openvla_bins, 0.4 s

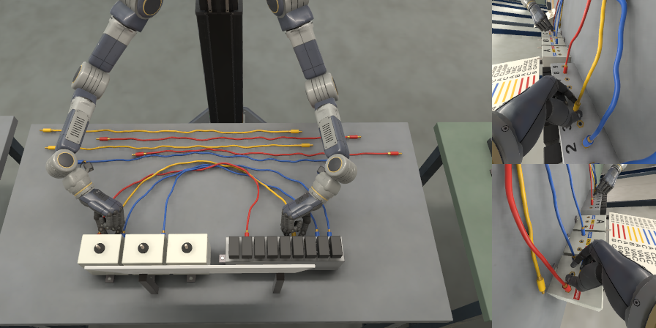R -386 198 1194, -2 96 28, 100 3 -5, 8, tips 15 31 125, 15 63 125, 6 44 75, -10 41 66, -21 39 59. L 138 206 1193, -2 96 28, 100 1 4, 7, tips 15 -31 125, 16 -63 126, 6 -44 74, -10 -40 66, -22 -40 60. Base. Camera 1202, 0 -47 -88

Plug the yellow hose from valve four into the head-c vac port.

131 101 123 130 136 140 1 129 135 126 129 121 126 128 128 126 128 128 126 128 128 127 128 128 128 128 128 128 22 128 128 128 128 128 128 128 128 128 128 128 128 128 128 128 128 128 128
